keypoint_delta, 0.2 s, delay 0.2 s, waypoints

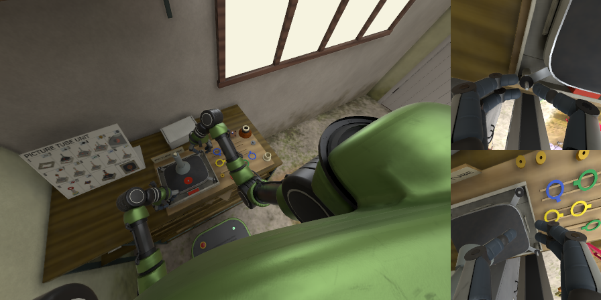R -123 680 413, 0 100 0, 96 0 28, 29, tips 0 -24 145, 12 23 147, -12 22 147. L -280 779 172, 0 100 -1, 80 0 60, 18, tips 0 18 130, 12 -19 132, -12 -14 130. Base. Camera 1640, 0 85 52, 100 0 0

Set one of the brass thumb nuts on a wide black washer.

R500502506496500499504500501t500500500i500500500m500500501 L500494500504500503496500497t500501500i500501500m500496501 B500500500
